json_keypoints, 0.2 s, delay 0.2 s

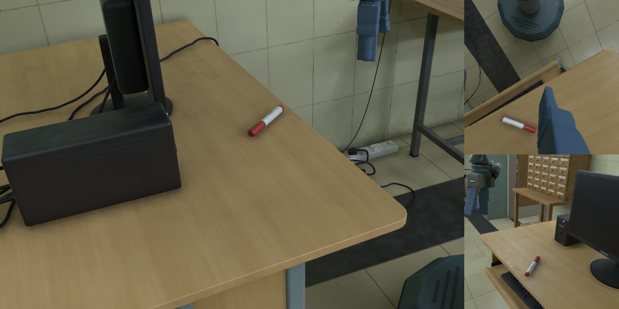R 364 202 950, 0 0 -100, 0 100 0, 90. Camera 168 1104 1312, 41 -74 -53, -89 -44 -7
{"arm": {"points": [363.8, 201.9, 1070.4, 363.7, 146.7, 950.4, 363.6, 256.7, 950.3]}}

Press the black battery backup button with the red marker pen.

{"arm": {"points": [368.4, 199.9, 1062.0, 381.6, 148.0, 943.6, 370.9, 247.4, 941.1]}}
